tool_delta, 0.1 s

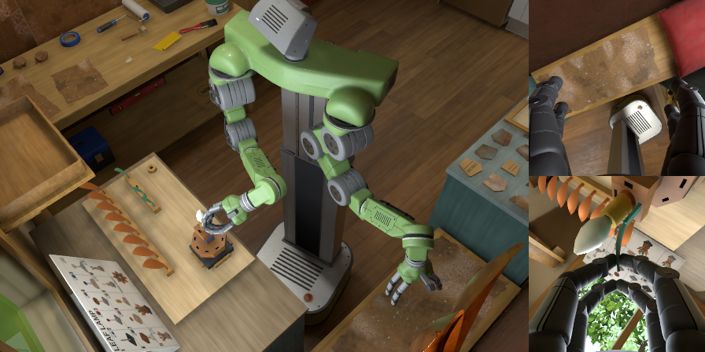R -259 1264 765, -83 54 -15, 51 63 -58, 0, tips 19 -5 146, 18 9 146, -18 4 146, -18 -6 145. L 369 1351 565, 11 98 -17, -96 5 -29, 126, tips 18 74 147, 18 -74 147, -18 -74 147, -18 74 147. Base. Camera 1540, -5 80 60, 100 6 0

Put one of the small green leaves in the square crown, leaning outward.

R504505505500500500501t500518490i500471483m500475484r500525485 L500500500 B500500500
